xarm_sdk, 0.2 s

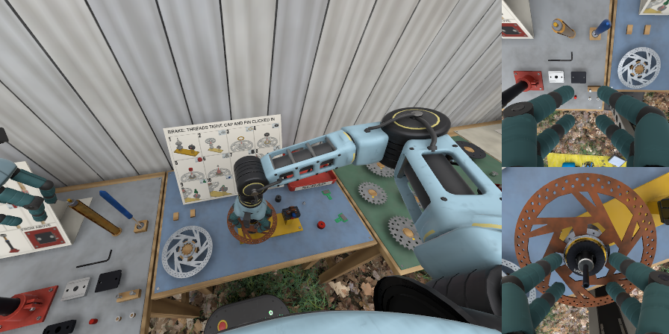R 353 -63 883, 0 0 -100, -41 -91 0, 49, tips 18 -32 131, 19 33 131, -19 32 131, -19 -32 131. L 369 352 1098, 0 0 -100, 0 -100 0, 24, tips 19 20 131, 19 -20 131, -19 -20 131, -19 20 131. Base. Camera 129 -15 1399, 64 -14 -76, -21 -98 0
right.set_servo_cartesian([353.1, -63.2, 883.2, 179.8, 0.2, -24.0])
right.set_gripper_position(369)
right.move_thumb(18.3, -32.2, 131.1)
right.move_index(18.6, 32.6, 131.2)
right.move_middle(-18.6, 31.7, 130.6)
right.move_ring(-18.6, -31.7, 130.6)
left.set_servo_cartesian([369.1, 352.2, 1098.2, -180.0, 0.1, 0.0])
left.set_gripper_position(179)
left.move_thumb(18.6, 20.0, 131.3)
left.move_index(18.6, -19.7, 131.3)
left.move_middle(-18.6, -19.7, 131.3)
left.move_ring(-18.6, 19.7, 131.3)
base.move(0.0, 0.0, 0.0)

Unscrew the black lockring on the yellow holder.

right.set_servo_cartesian([361.1, -53.7, 883.2, 180.0, -0.2, -63.5])
right.set_gripper_position(366)
right.move_index(18.6, 32.3, 131.2)
right.move_middle(-18.6, 32.0, 130.6)
right.move_ring(-18.6, -32.0, 130.6)
left.set_servo_cartesian([369.2, 352.0, 1098.3, -180.0, 0.1, 0.0])
left.set_gripper_position(181)
left.move_thumb(18.6, 20.1, 130.8)
left.move_index(18.6, -20.1, 131.5)
left.move_middle(-18.6, -20.1, 131.5)
left.move_ring(-18.6, 20.1, 131.5)
base.move(0.0, -0.1, 0.0)
